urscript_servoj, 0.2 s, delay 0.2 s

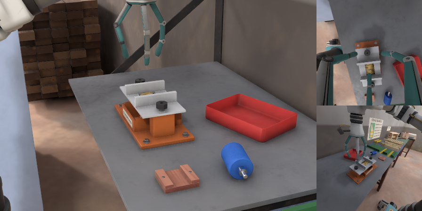R joints 118 9 -92 108 110 -86 129, 472 130 967, 0 0 -100, 85 -52 0, 88, tips 0 -50 200, 44 25 200, -44 26 200. Torso joints 251. Camera 270 -1012 1297, 19 90 -38, 98 -21 -2
servoj([2.0668, 0.1623, -1.5978, 1.8805, 1.9258, -1.4992, 2.2478])
rq_move(126)
set_thumb([0.000, -0.050, 0.200])
set_index([0.044, 0.025, 0.200])
set_middle([-0.044, 0.026, 0.200])
set_torso([0.251])

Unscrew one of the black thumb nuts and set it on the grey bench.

servoj([2.1141, 0.1342, -1.6493, 1.8818, 1.9616, -1.4333, 2.7256])
rq_move(174)
set_thumb([0.000, -0.037, 0.200])
set_index([0.027, 0.016, 0.200])
set_middle([-0.027, 0.016, 0.200])
set_torso([0.252])
